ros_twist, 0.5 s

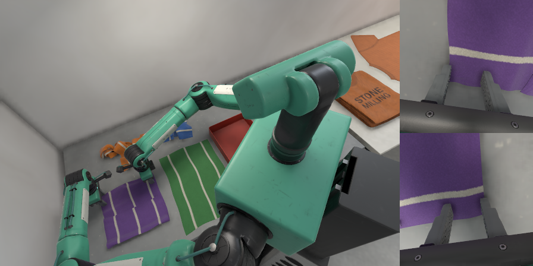R 558 96 15, 1 -1 -100, 84 -54 1, 39. L 682 288 16, 0 0 -100, -84 55 0, 42. Base. Camera 51 301 957, 37 -46 -80, -85 -53 -9

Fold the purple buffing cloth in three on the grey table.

right_twist: {linear: {x: -0.002, y: -0.001, z: -0.008}, angular: {x: 0.00, y: 0.00, z: 0.00}}
right_gripper: {position: 0.039}
left_twist: {linear: {x: -0.001, y: 0.001, z: -0.008}, angular: {x: 0.00, y: 0.00, z: 0.00}}
left_gripper: {position: 0.039}
cmd_vel: {linear: {x: 0.000, y: 0.000}, angular: {z: 0.000}}
